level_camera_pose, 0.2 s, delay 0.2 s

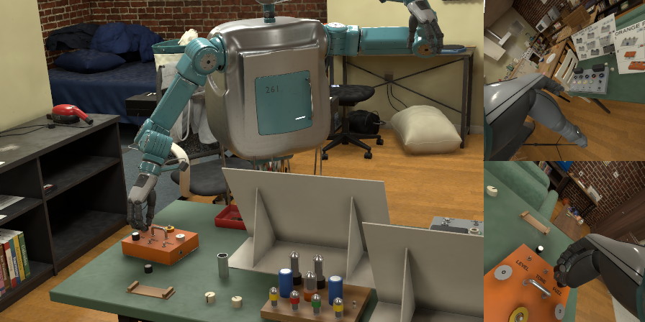R -308 706 1665, -1 100 0, -53 0 -85, 14, tips 15 33 124, 23 61 125, 6 62 125. L 515 315 1960, 0 100 0, -41 0 91, 96, tips 15 12 123, 21 -106 124, 4 -106 125. Base. Camera 807, -2 31 95, 100 6 0
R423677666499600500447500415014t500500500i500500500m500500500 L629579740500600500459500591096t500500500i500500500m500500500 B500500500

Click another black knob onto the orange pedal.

R425681665499600500447500415000t502516494i499492497m499493497
